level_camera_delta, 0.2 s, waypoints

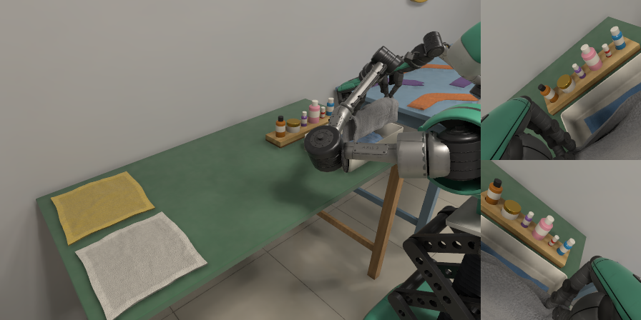R 524 485 1201, -1 100 0, -60 -1 80, 0, tips 12 44 123, 26 50 126, 6 63 122, -10 43 56, -22 42 51. L 349 487 1074, 0 100 0, 60 0 -80, 0, tips 16 -34 123, 25 -48 125, 7 -46 125, -10 -43 56, -22 -42 51. Base. Camera 694, -2 53 85, 100 4 0

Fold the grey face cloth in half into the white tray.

R500499500500500499500t508529484i491480491m501496498r499500501l501499501 L497500498500500500500t503467485i493517491m497516490r500500500l501500500 B496485500
